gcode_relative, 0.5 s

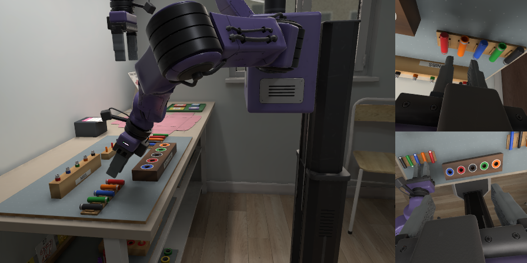R 486 51 1177, 0 0 -100, 0 -100 0, 94. L 485 217 880, 54 0 -84, 1 100 0, 26. Base. Camera 158 915 1183, 13 -96 -26, -99 -13 -3

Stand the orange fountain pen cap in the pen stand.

T2 G91 G1 X0.1 Y-0.8 Z-6.3 A0.2 B-0.8 C0.0 S26.0
